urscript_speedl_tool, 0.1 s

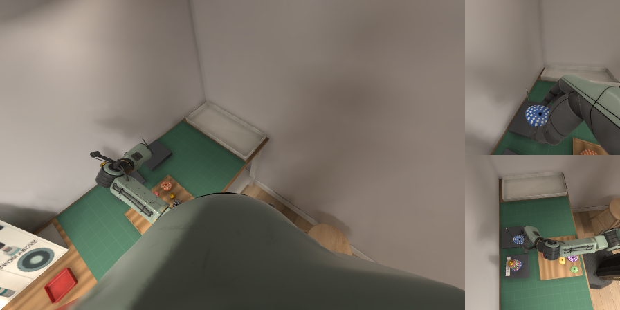R -478 704 452, -48 78 40, 63 0 77, 34, tips 20 17 149, 20 87 150, 8 54 76, -14 51 68. Base. Camera 900, 0 84 54, 100 0 0

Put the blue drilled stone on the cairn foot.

speedl(in_tool([0.165, 0.165, 0.014, 0.29, 0.02, -0.36]), a=5)
rq_move(213)
set_thumb([0.000, 0.000, 0.000])
set_index([0.000, 0.000, 0.000])
set_middle([0.000, 0.000, 0.000])
set_ring([0.000, 0.000, 0.000])
set_base([0.000, 0.000, 0.00])
